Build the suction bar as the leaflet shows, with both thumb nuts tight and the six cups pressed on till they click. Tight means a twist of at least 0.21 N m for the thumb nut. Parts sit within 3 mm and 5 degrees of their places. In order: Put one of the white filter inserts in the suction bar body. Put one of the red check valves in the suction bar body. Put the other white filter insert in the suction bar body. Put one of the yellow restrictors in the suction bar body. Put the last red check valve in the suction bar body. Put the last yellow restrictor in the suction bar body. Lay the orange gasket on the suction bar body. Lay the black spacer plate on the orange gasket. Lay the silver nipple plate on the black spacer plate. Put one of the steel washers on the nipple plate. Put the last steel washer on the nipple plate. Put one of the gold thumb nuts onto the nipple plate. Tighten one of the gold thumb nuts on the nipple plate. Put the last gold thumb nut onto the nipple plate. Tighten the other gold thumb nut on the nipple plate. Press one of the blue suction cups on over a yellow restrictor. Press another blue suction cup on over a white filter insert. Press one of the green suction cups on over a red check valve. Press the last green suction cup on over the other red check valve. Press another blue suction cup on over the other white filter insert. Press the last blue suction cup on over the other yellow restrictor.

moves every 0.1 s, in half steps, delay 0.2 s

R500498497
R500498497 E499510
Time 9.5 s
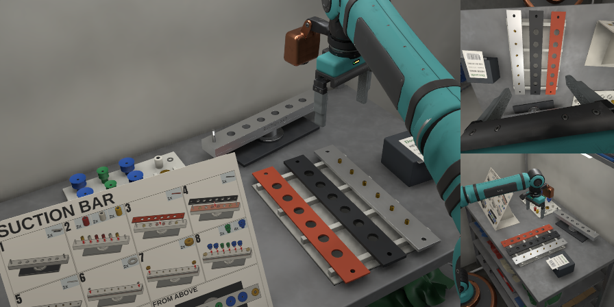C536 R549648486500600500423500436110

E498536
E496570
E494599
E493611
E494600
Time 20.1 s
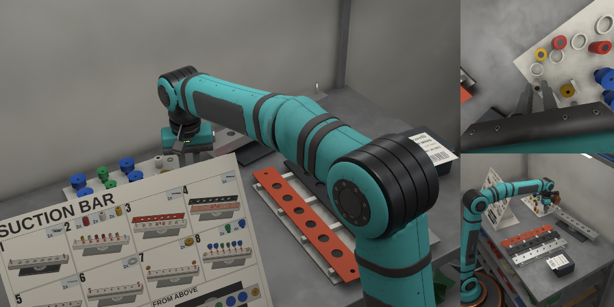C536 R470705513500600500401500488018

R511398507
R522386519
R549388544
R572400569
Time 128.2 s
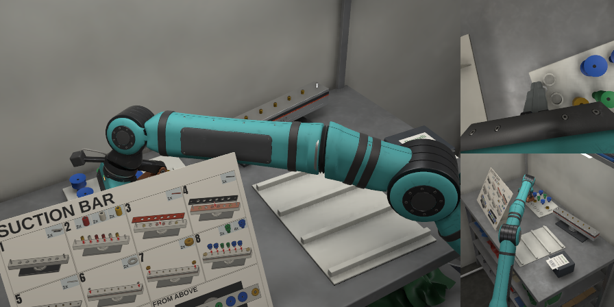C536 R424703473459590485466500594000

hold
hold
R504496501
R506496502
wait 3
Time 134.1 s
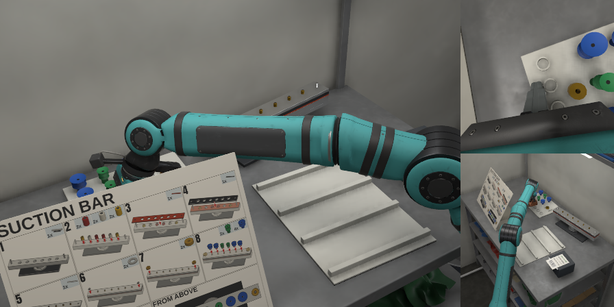C536 R431708478459590484463500593000

R515496506
R517496507
R519496507
R521496508
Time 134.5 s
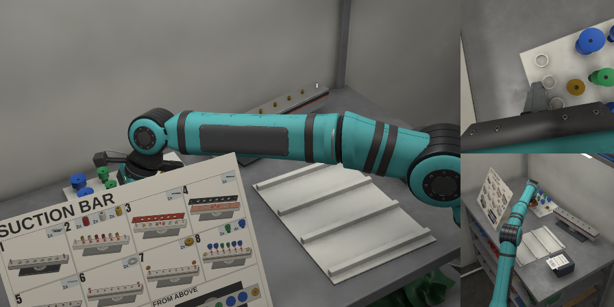C536 R433708479459590484464500593000

R521496508
R520496510
R521498508
R520496510
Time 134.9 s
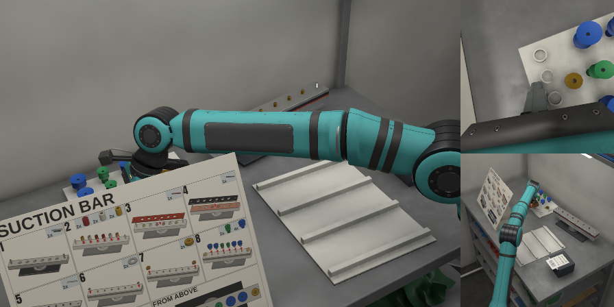C536 R436708480459590484464500593000

R521496508500498500500
R521496508500496500500
R521498508
R520498508500496500500
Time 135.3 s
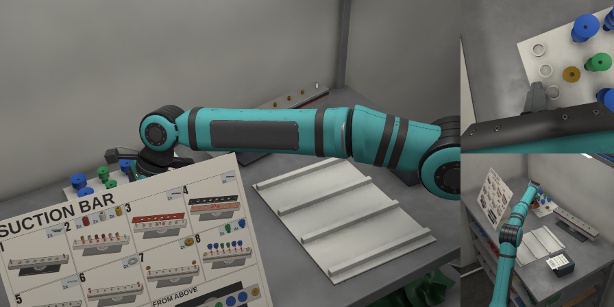C536 R439708482459590484464500593000

R520496508500496500500
R520496508500496500500
R520496508500496500500
R520496509500496500500
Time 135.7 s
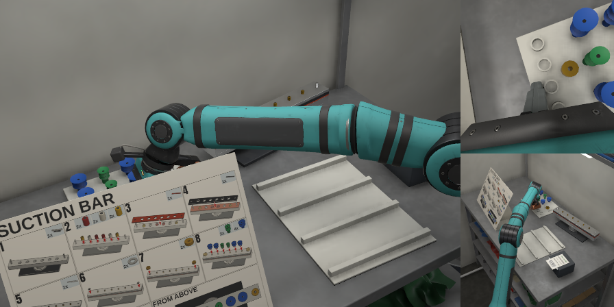C536 R442708483459590483461500592000

hold
hold
R504498500
hold
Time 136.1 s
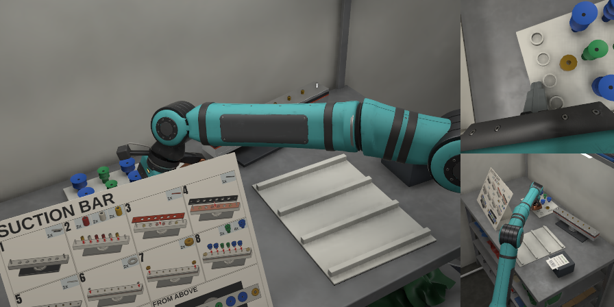C536 R444708484460590482459500591000

hold
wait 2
R503490499
R503480499500498500500
R504460500503492499500
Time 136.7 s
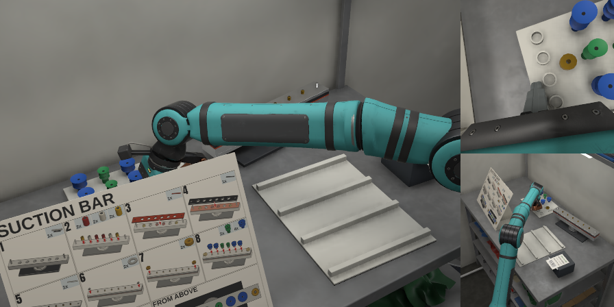C536 R444708484460590482459500591000

R504448500507480499500
R506454501515450496500
R509470500524418492500
R511486501532394488500
